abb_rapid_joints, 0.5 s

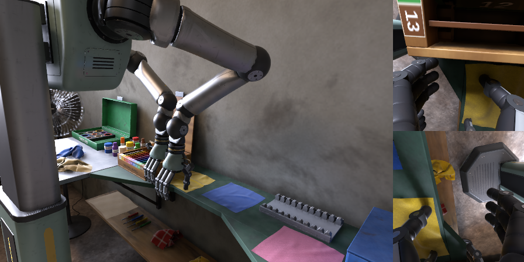R joints 74 29 -125 116 -55 -28 -3, 303 -138 20, -4 1 -100, -99 10 4, 88, tips 0 -53 145, 23 52 147, 0 52 147, -23 52 146. L joints 76 1 -123 96 -58 -14 -2, 339 -20 20, -6 1 -100, 99 -11 -6, 64, tips 0 43 145, 23 -40 146, 0 -40 146, -23 -40 146. Torso joints 884. Base. Camera -295 -742 454, 74 63 -24, 65 -76 2
T_ROB_R: MoveAbsJ [73.9,28.7,-125.0,115.8,-55.4,-28.0,-2.6], vmax, fine, tool0;
T_ROB_R: g_MoveTo 87.7;
T_ROB_R: Set_thumb [0.0,-53.4,144.7];
T_ROB_R: Set_index [23.0,52.3,146.7];
T_ROB_R: Set_middle [0.0,52.0,146.5];
T_ROB_R: Set_ring [-23.0,52.1,146.3];
T_ROB_L: MoveAbsJ [75.9,1.0,-122.7,95.9,-58.5,-13.9,-2.0], vmax, fine, tool0;
T_ROB_L: g_MoveTo 64.4;
T_ROB_L: Set_thumb [0.0,42.5,144.6];
T_ROB_L: Set_index [23.0,-39.6,146.2];
T_ROB_L: Set_middle [0.0,-39.6,146.3];
T_ROB_L: Set_ring [-23.0,-39.7,146.3];
Set_torso [883.9];
Set_base [0.0,0.0,0.0];

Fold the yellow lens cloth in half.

T_ROB_R: MoveAbsJ [76.3,29.3,-124.4,118.8,-57.5,-28.6,-2.0], vmax, fine, tool0;
T_ROB_R: g_MoveTo 55.9;
T_ROB_R: Set_thumb [0.0,-40.8,144.8];
T_ROB_R: Set_index [23.0,31.0,146.7];
T_ROB_R: Set_middle [0.0,30.6,146.5];
T_ROB_R: Set_ring [-23.0,30.5,146.2];
T_ROB_L: MoveAbsJ [77.5,1.5,-121.4,99.0,-60.3,-15.3,1.8], vmax, fine, tool0;
T_ROB_L: g_MoveTo 51.4;
T_ROB_L: Set_thumb [0.0,35.3,144.8];
T_ROB_L: Set_index [23.0,-30.9,146.2];
T_ROB_L: Set_middle [0.0,-30.9,146.3];
T_ROB_L: Set_ring [-23.0,-31.0,146.4];
Set_base [0.1,-0.1,0.0];
